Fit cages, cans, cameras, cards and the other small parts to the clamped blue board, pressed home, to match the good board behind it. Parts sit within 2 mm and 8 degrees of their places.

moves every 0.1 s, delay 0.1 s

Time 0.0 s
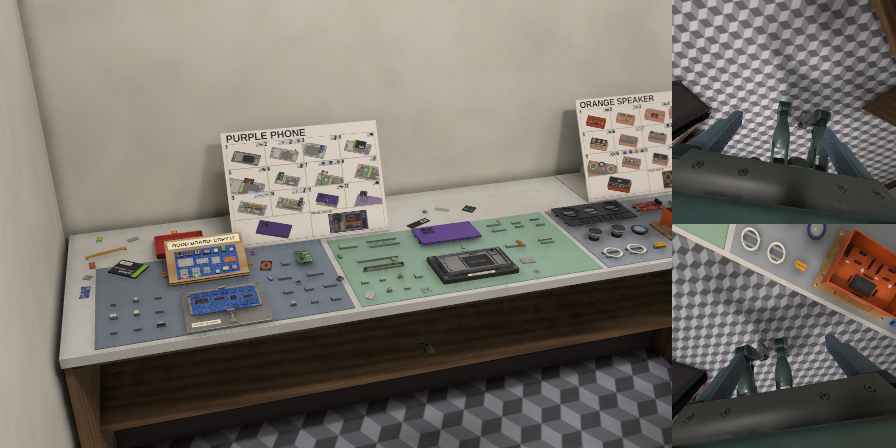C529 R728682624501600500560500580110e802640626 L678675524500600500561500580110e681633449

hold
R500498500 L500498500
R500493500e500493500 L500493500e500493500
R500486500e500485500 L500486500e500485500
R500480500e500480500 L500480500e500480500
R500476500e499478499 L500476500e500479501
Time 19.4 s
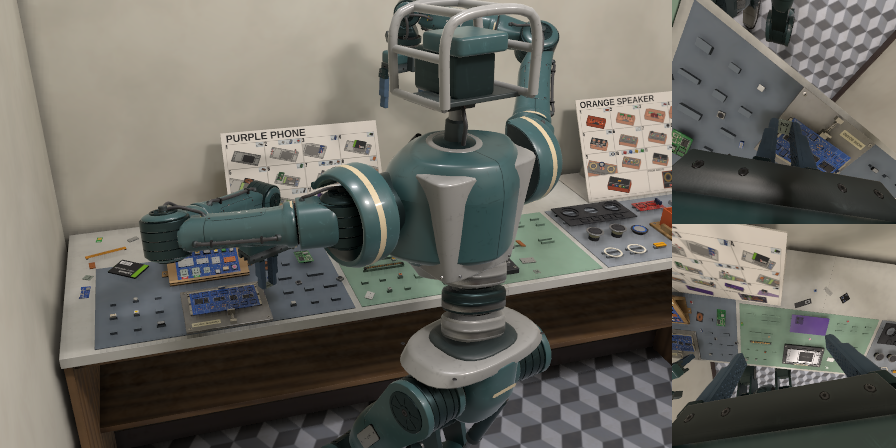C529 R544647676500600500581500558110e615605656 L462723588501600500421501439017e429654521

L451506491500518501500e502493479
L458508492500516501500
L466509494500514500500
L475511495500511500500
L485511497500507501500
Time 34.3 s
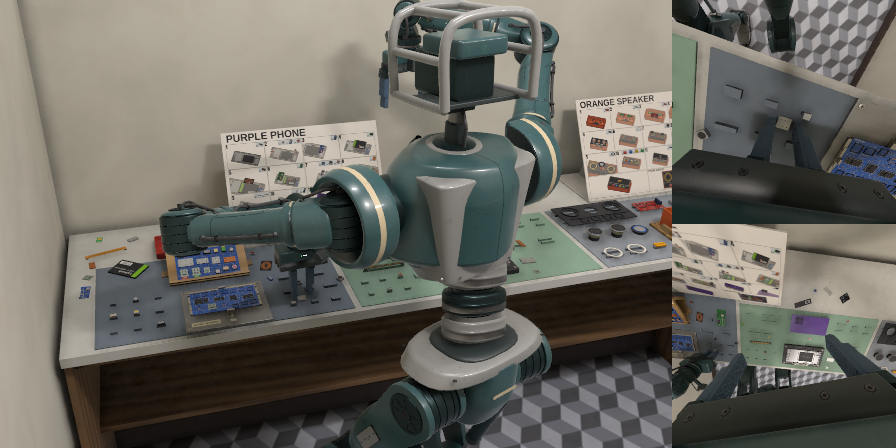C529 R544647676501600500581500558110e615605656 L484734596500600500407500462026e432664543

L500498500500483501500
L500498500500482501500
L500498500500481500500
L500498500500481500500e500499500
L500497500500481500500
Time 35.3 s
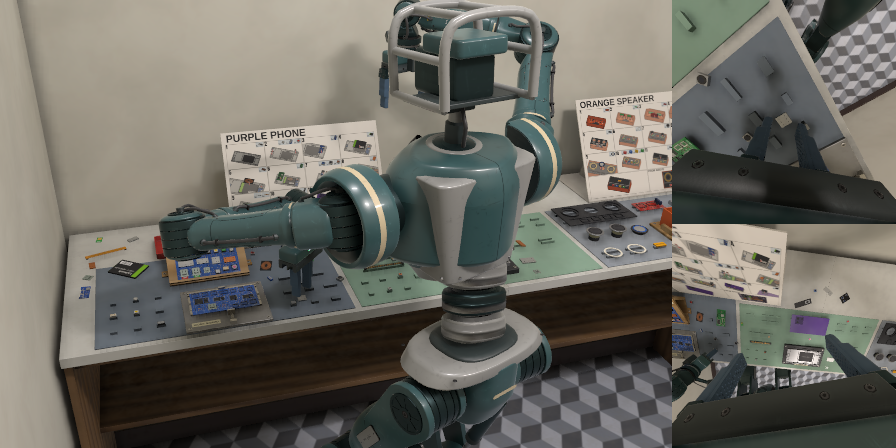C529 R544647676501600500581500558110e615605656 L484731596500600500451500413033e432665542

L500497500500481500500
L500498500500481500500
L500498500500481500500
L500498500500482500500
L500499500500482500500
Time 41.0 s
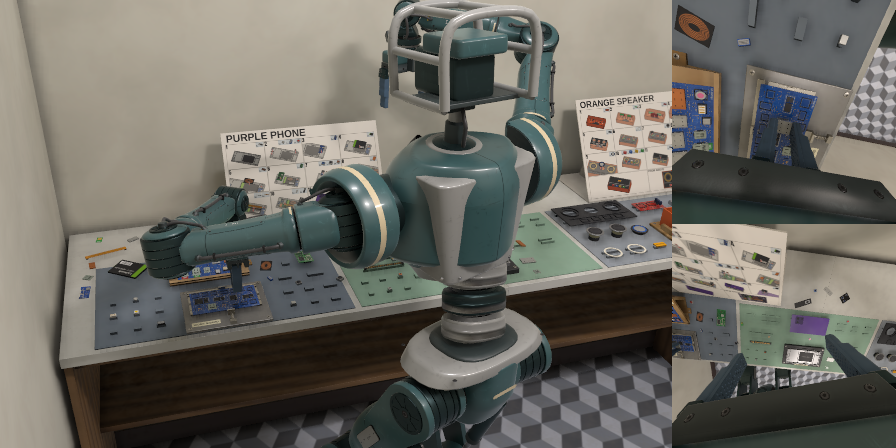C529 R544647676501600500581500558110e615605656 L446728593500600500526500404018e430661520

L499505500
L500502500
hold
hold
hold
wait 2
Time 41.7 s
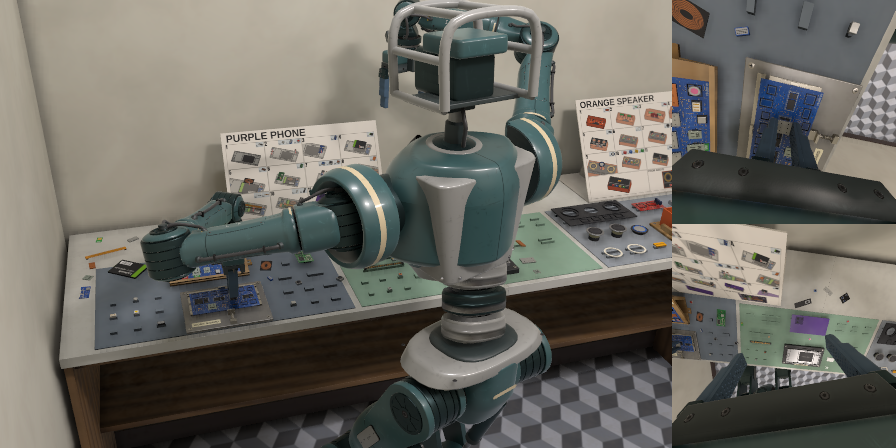C529 R544647676501600500581500558110e615605656 L445730593500600500527501404018e430661520

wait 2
L500502500
L500505500
L500506500
L500506500
L500504500
L500503500
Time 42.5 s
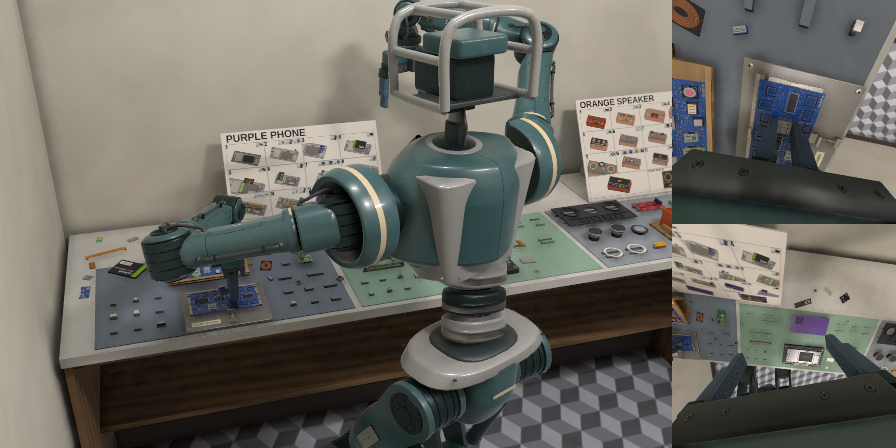C529 R544647676501600500581500558110e615605656 L445733593500600500527500404018e430662520

L500503500e499496501
L500504500e499497500
L500505500
L500507500
L500508500
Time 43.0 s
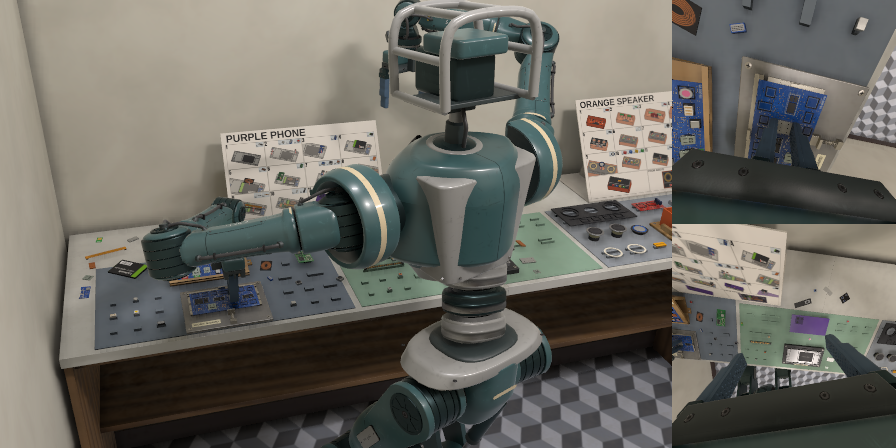C529 R544647676500600500581500558110e615605656 L445734593500600501527501404018e430662520

L500510500
L500512500
L500513500
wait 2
L500510500
L500506500
L500504500
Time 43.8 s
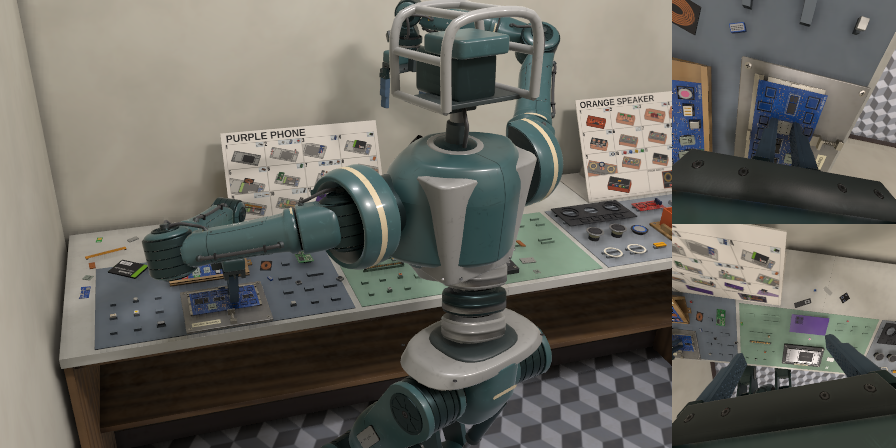C529 R545647675500600500581500558110e615605656 L445734593499600501527501404018e430662521

L500502500
L500501500
hold
hold
L500500500
hold
L500499500
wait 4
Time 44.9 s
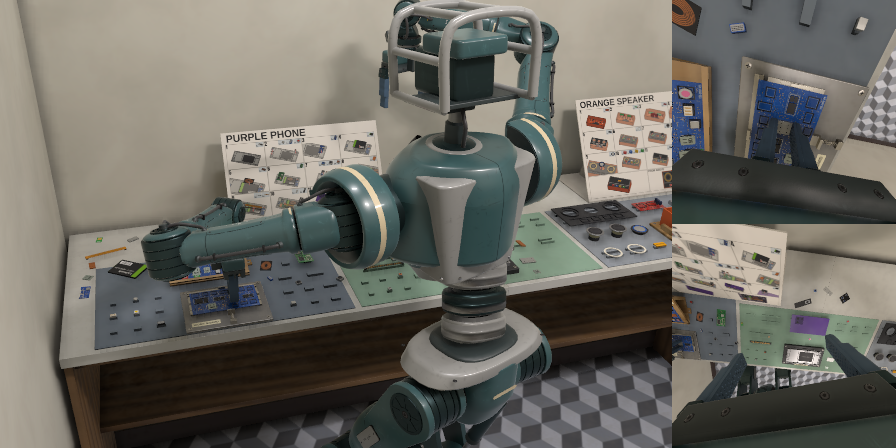C529 R544647676501600500581500558110e615605656 L445734593500600501527501404018e430662520

hold
hold
L500501500
L500501500500500500510
L500501500500500500503
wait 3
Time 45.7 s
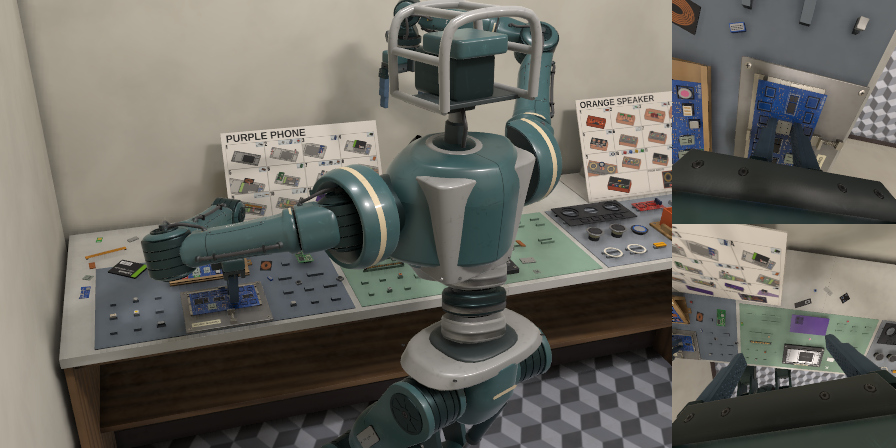C529 R544647676501600500581500558110e615605656 L445734593500600500527501404021e430662520

L500499500
hold
L500499500
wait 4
L500497500
L501493500
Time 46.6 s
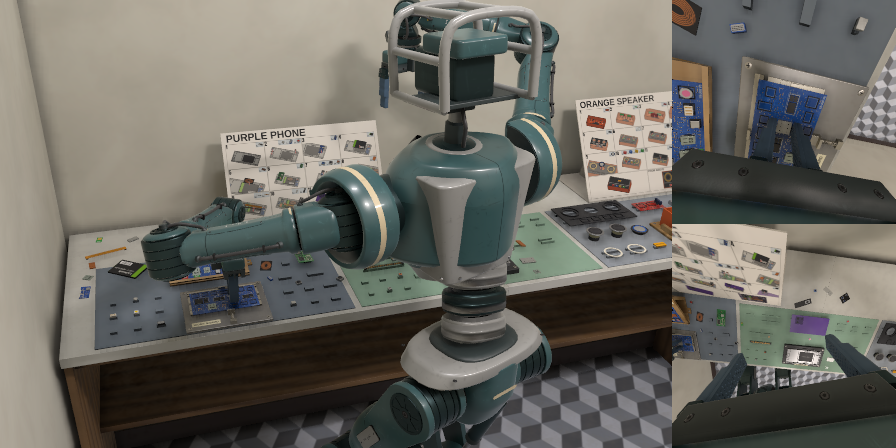C529 R544647676501600500581500558110e615605656 L445734593500600500527501404021e430662520

L504488503
L507485506500499500508
L514484512
L522485518500499500500
L530487524500499500500
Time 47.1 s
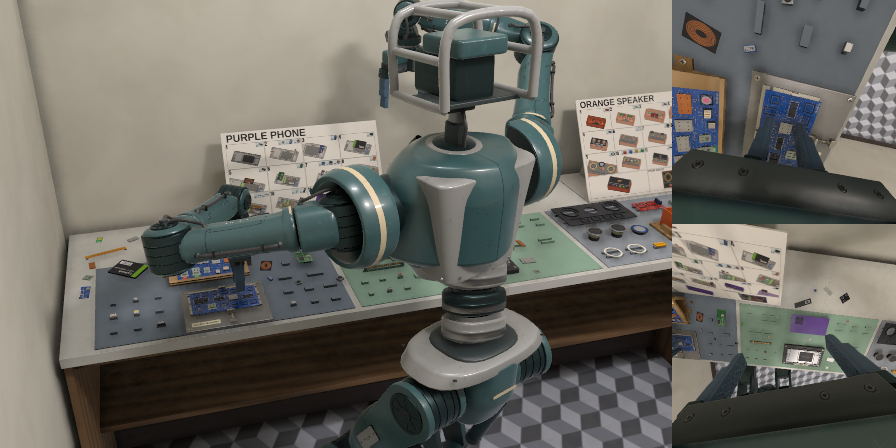C529 R544647676501600500581500558110e615605656 L449727596500600501528501404029e430660523

L535490528500498500500
L538493532500498500500e505502544
L540495534500498500500
L542497534
L543499534500498500500
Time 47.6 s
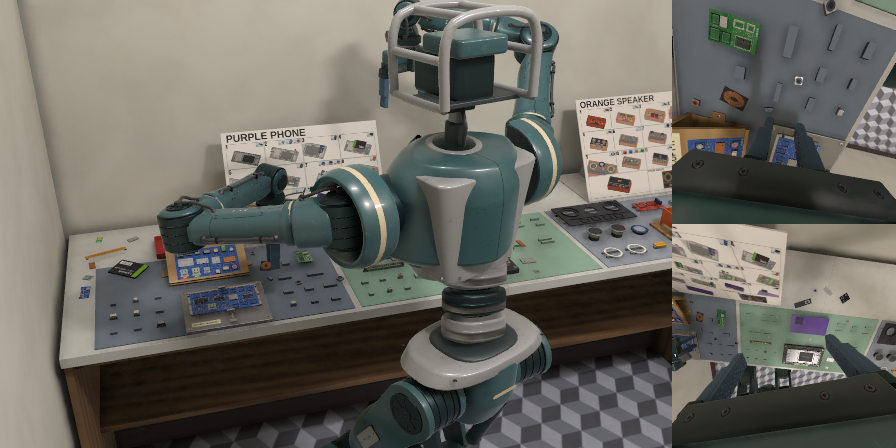C529 R544647676501600500581500558110e615605656 L469722612500600500530501405029e432662543

L542500534
L542502535500498499500
L542504534
L541505533500498500500e530503542
L538507530
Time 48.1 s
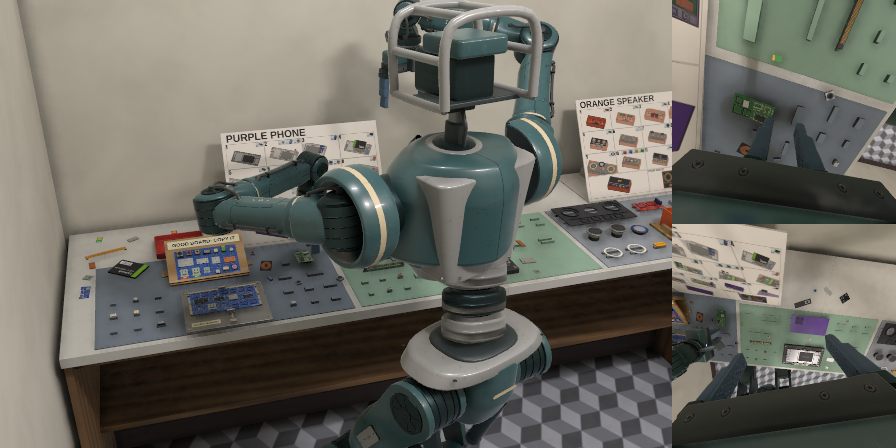C529 R544647676501600500581500558110e615605656 L492723630500600500533499406029e444666569

L533509527501499500500
L525513521501499500500
L518514515
L510513508
L504511503
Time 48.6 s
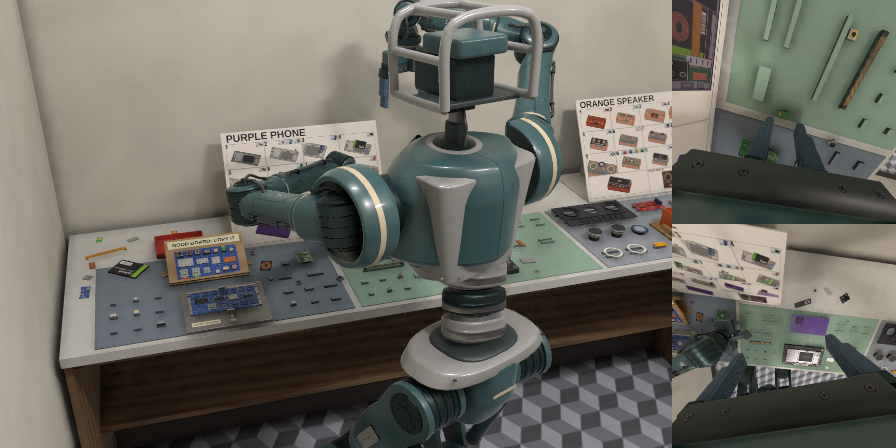C529 R544647676501600500581500558110e615605656 L506730642500600500535500406029e459670584

L500507501500499500500
hold
hold
hold
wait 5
L500504500500500500492
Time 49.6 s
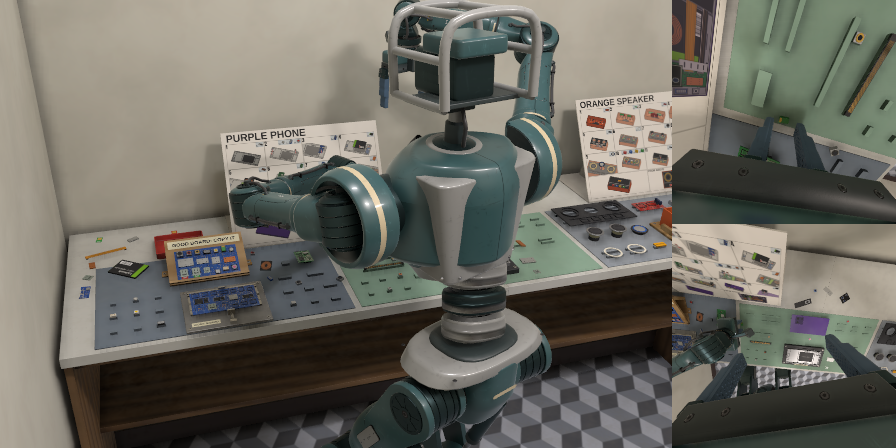C529 R544647676501600500581500558110e615605656 L506731642500600500536500407029e459670584

L501508501501499499500
L501509500
L500507500
L500506500
L500505500
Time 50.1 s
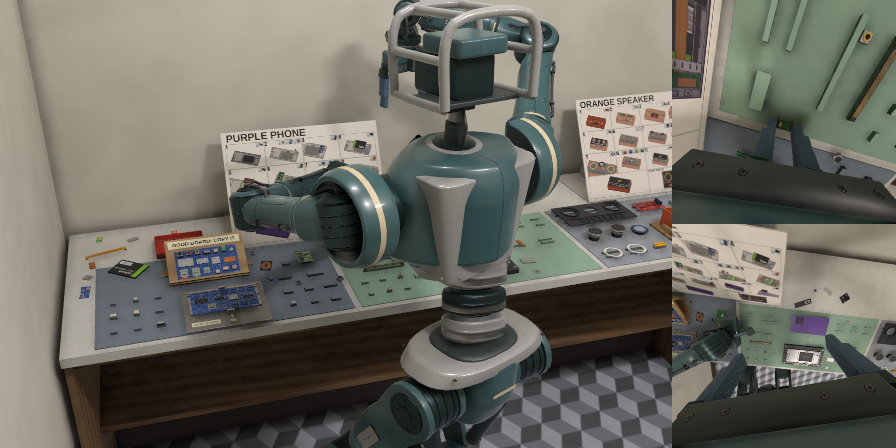C529 R544647676501600500581500558110e615605656 L506735642501600501537501407021e459672583

L500504500
L500503500
hold
hold
L500500500500500500479
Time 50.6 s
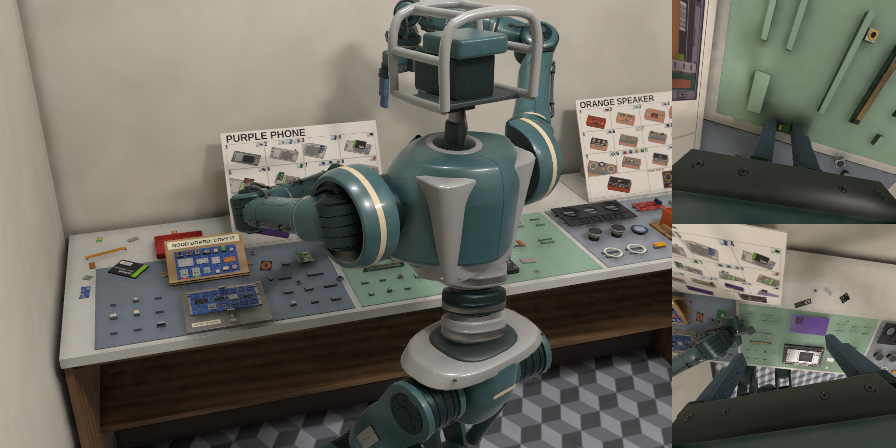C529 R544647676501600500581500558110e615605656 L506736642501600501537501407021e459673583

hold
hold
hold
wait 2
L500497500
L500494500
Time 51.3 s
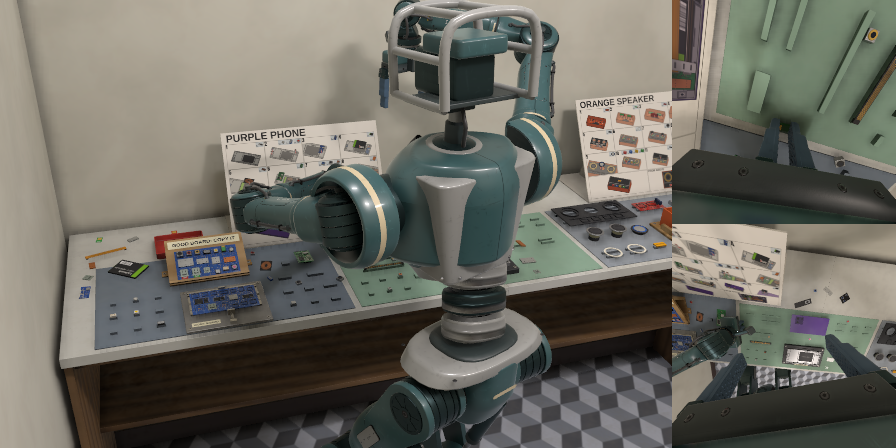C529 R544647676501600500581500558110e615605656 L506736642501600501537501407014e459673583

L499488500
L497483499500501500500
L491480494
L483480487
L474482481500501500500e475486481
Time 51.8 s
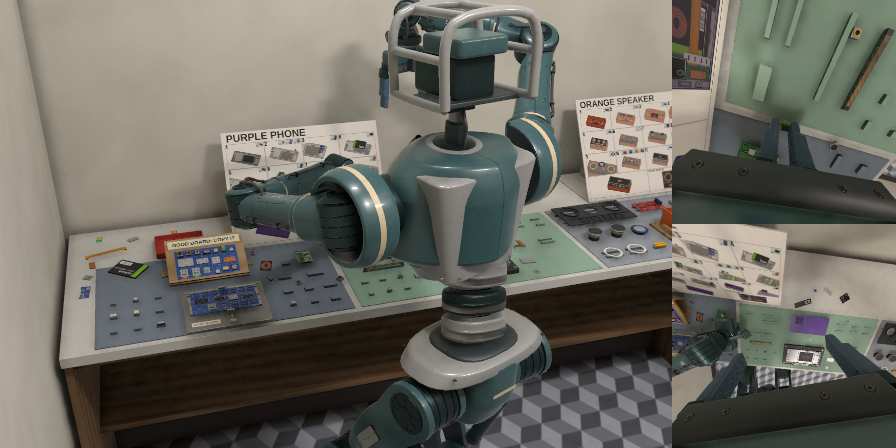C529 R544647676500600500581500558110e615605656 L504729641501600501536501407014e457670582

L467486476499502500500
L462490473499502500500
L459493471500502500500
L459496471500502500500
L459498471499502500500
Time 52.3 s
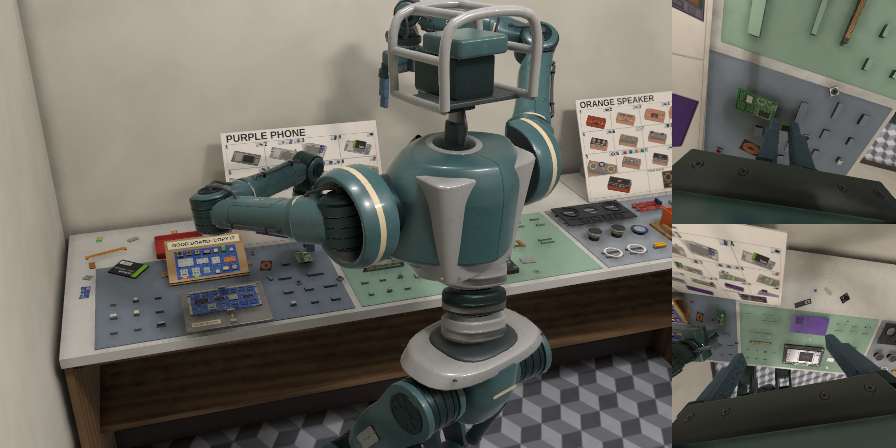C529 R544647676500600500581500558110e615605656 L485722627500600502533501406014e442665567

L459499471499502500500
L458501470500502500500
L459503470500502500500
L460505471500502501500
L463507474500502501500e492493464
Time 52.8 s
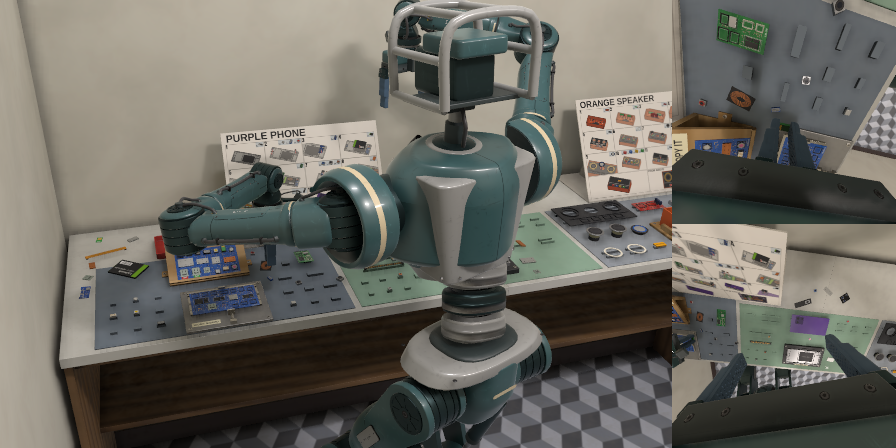C529 R544647676500600500581500558110e615605656 L463723611501600501529501404014e432663544

L467509477499502500500
L474511482
L482514487500501500500
L490513493
L496511497
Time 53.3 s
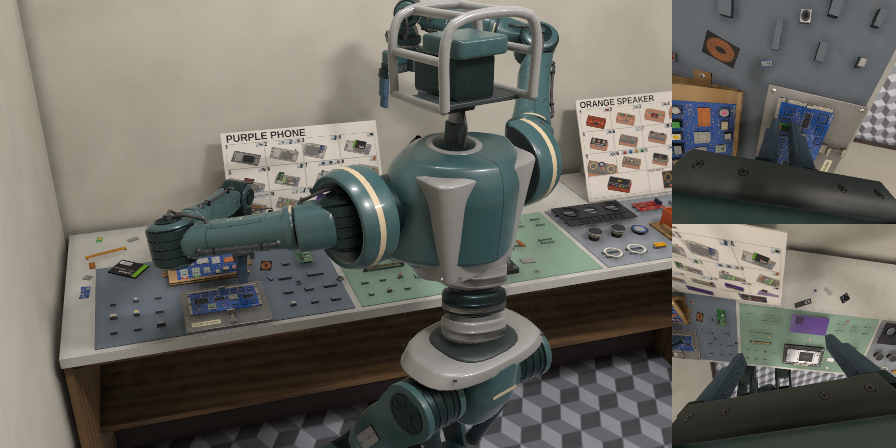C529 R544647676501600500581500558110e615605656 L449729602500600501527501404014e430662529

hold
hold
hold
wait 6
L500502500
L500504500
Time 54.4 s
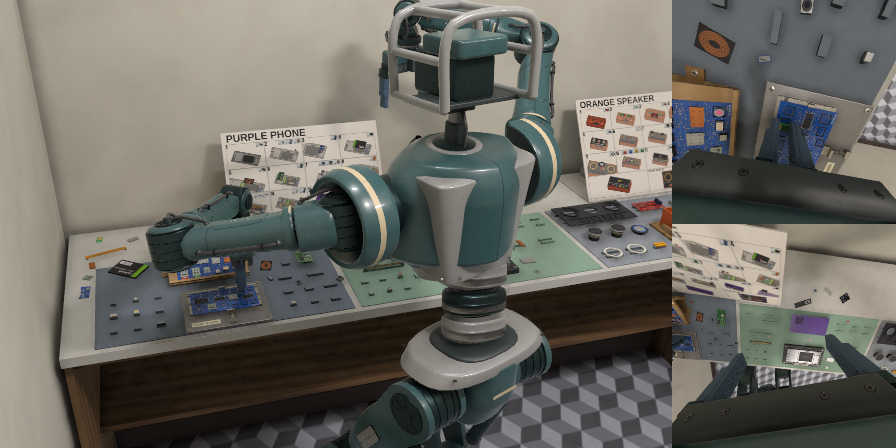C529 R544647676501600500581500558110e615605656 L448730601500600501527501404014e430663529

L500505500
L500505500
L500504500
L500503500
L500503500
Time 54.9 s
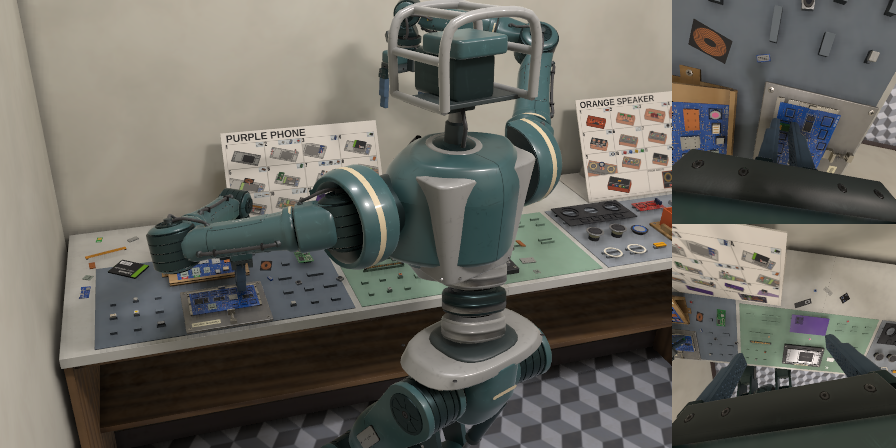C529 R544647676501600500581500558110e615605656 L448733601500600501527501404014e430663529

L500503500
L500505500
L500507500
L500509500
L500511500
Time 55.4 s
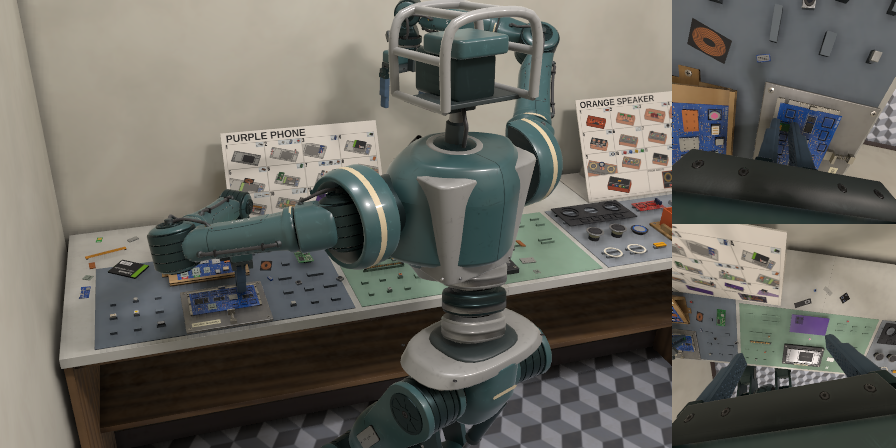C529 R544647676500600500581500558110e615605656 L448733601500600501527501404014e430664529

L500512500499500500500
L500513500
hold
hold
L500510500
L500507500
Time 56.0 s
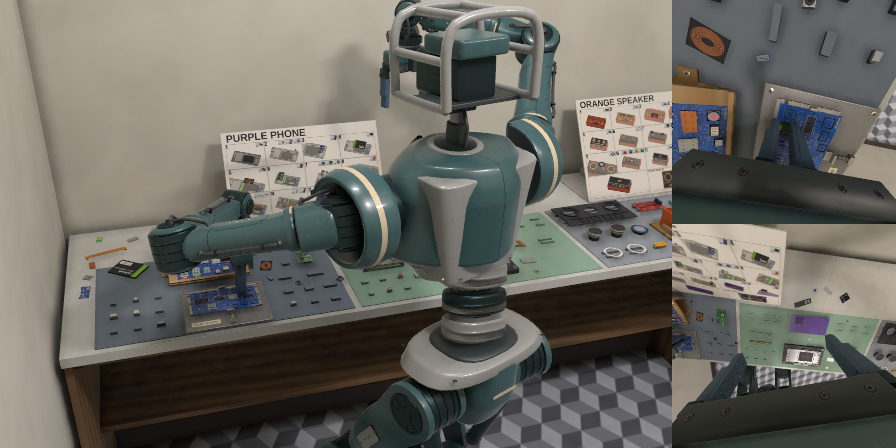C529 R545647675500600500581500558110e615605656 L448734601500600501527501404014e430664529

L500504500
L500502500
hold
hold
L500501500
L500500500
L500499500
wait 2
L500500500
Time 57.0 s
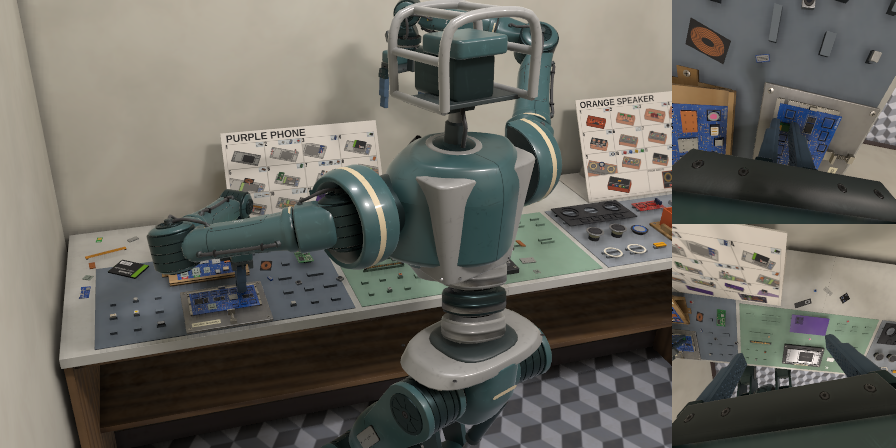C529 R544647676501600500581500558110e615605656 L448733601500600500527500404014e430664529

hold
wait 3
L500501500500500500510
L500501500500500500504
hold
L500499500
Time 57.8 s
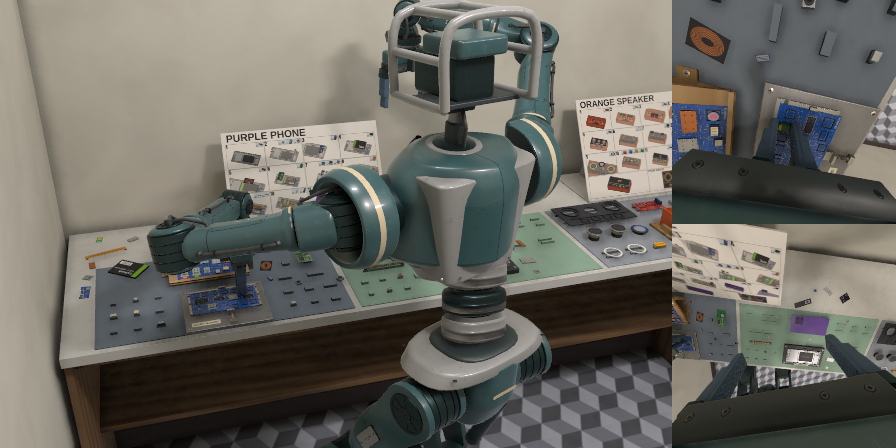C529 R544647676501600500581500558110e615605656 L448734601500600501527500404018e430664529

hold
L500499500
L500499500
hold
hold
hold
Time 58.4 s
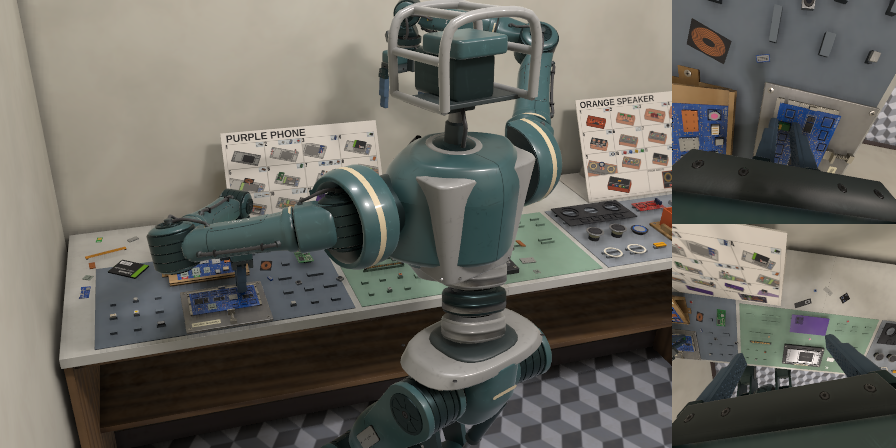C529 R544647676501600500581500558110e615605656 L448733601500600501527500404018e430664529

L500498500
L500495500
L500489500
L500484500
L500478500
L500474500
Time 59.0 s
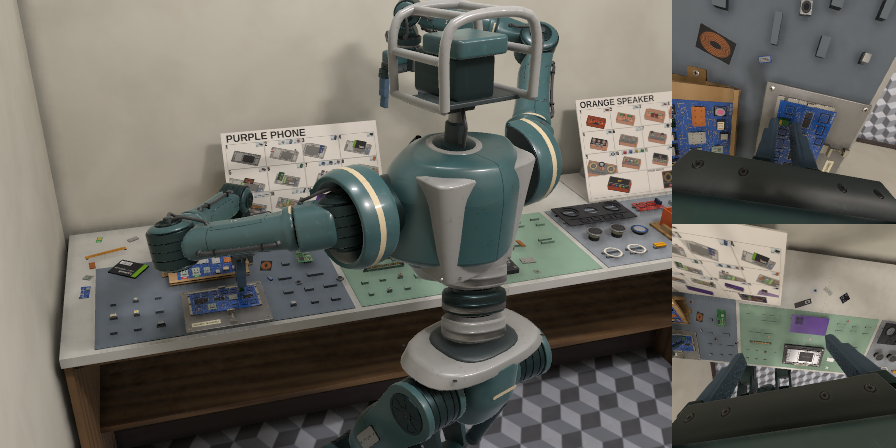C529 R544647676501600500581500558110e615605656 L448729601500600501527501404018e430662529

L500472500
L500473500e498487498
L500478500
L500485500
L500492500
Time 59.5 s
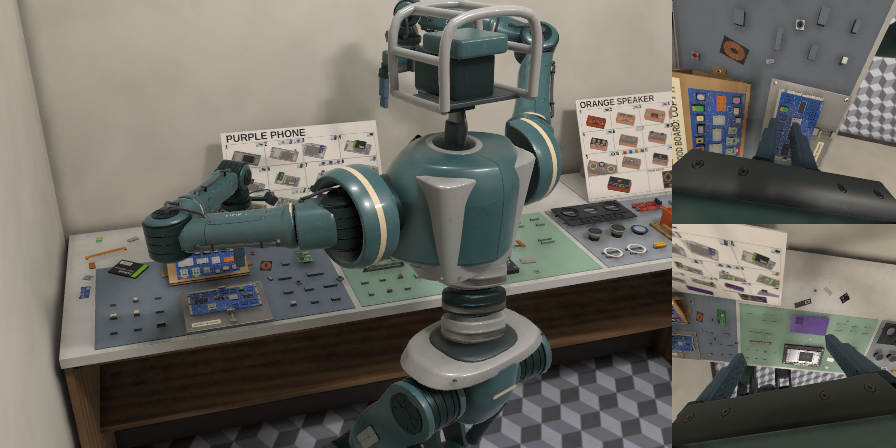C529 R544647676501600500581500558110e615605656 L448715601500600501527501404018e429657528

hold
hold
hold
B500501499
B502505496
B504510492
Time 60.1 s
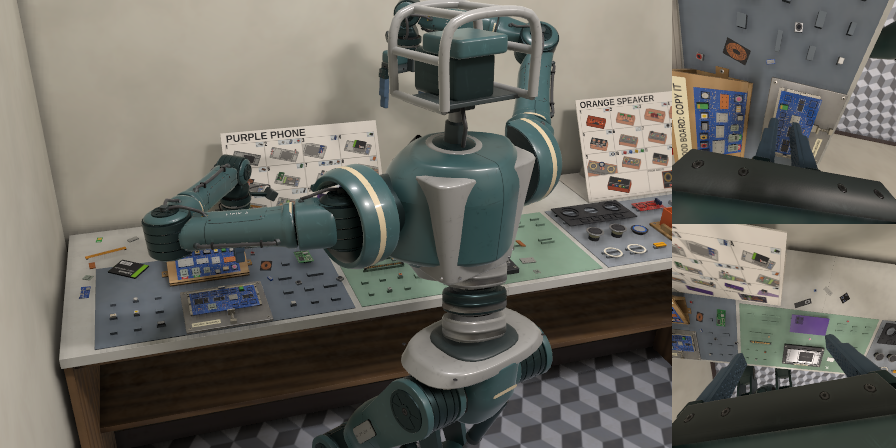C529 R544647676500600500582500558110e615605655 L448713601500600500526500404018e428656528

B506515487
B508520483
B510524479
B511528475
B513531472
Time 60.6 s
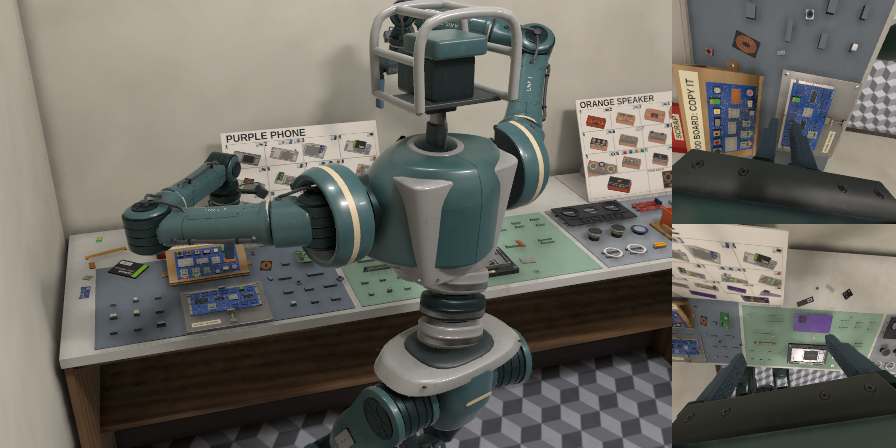C529 R541647674500600500585500553110e611605651 L441713606500600500521500402018e419656533

B514534470
B515535469
B515536468
B515537467
B515537467
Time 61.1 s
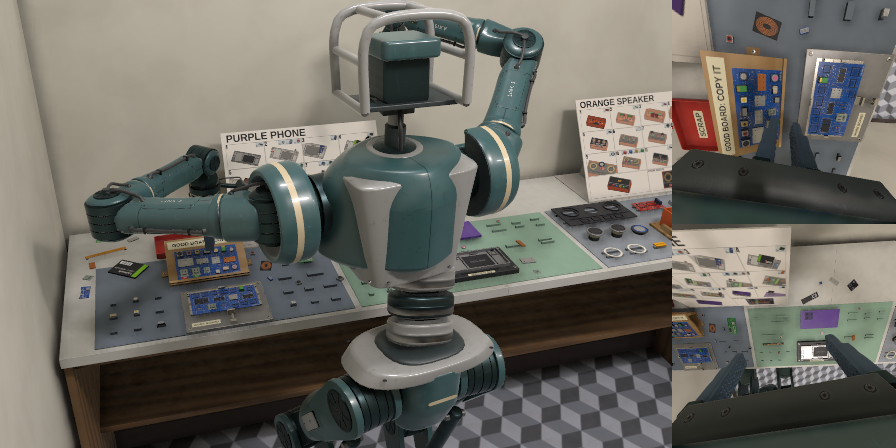C529 R536647671500600500590500543110e603605640 L429713615500600500509500400018e399656545

B515536468
B514534470
B513532472
B512529475
B511525478
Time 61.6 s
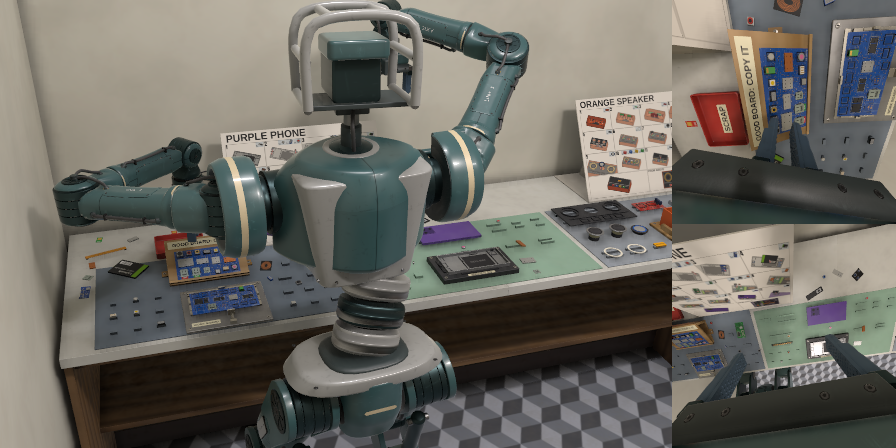C529 R530647669500600500595500532110e592605629 L416713626500600500497500400018e377656562

B509521481
B506516485
B504512490
B502507495
hold
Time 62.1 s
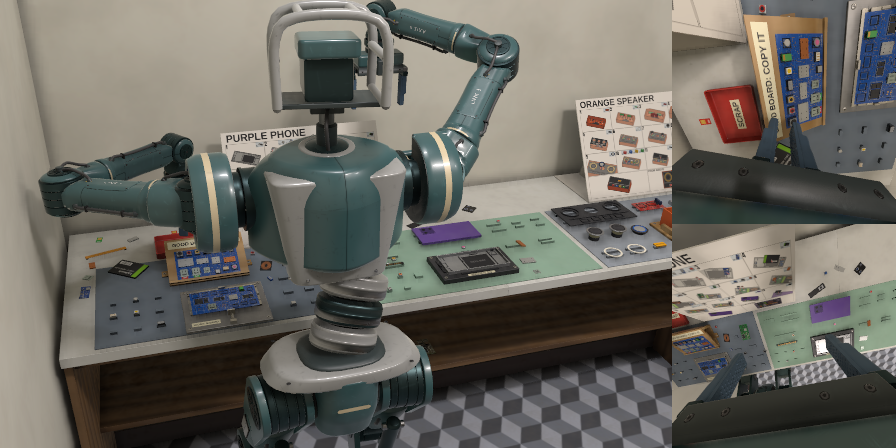C529 R528647669500600500596500527110e588605626 L412713631500600500492500400018e370656568

hold
hold
hold
hold
L500500503500499500503
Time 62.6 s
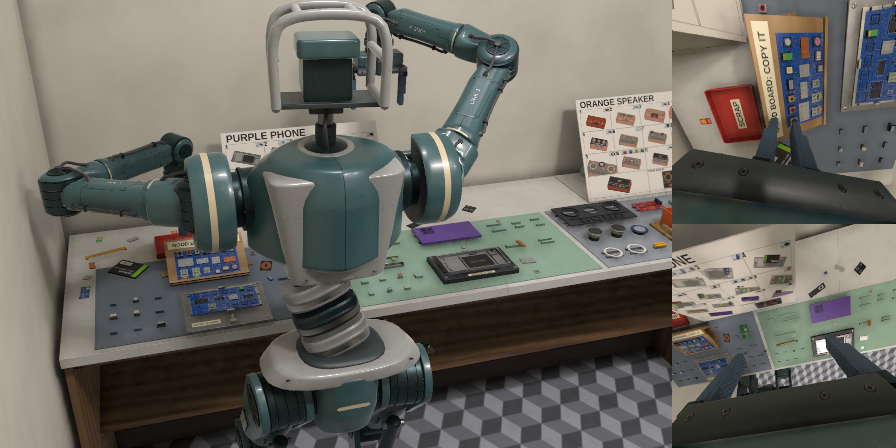C529 R527647669500600500596500527110e587605626 L412713631500600500492500400018e369656569

L500501506500498500500
L501502511500496500500
L501503517500494500500
L499504524500491500500
L498505529500489500500
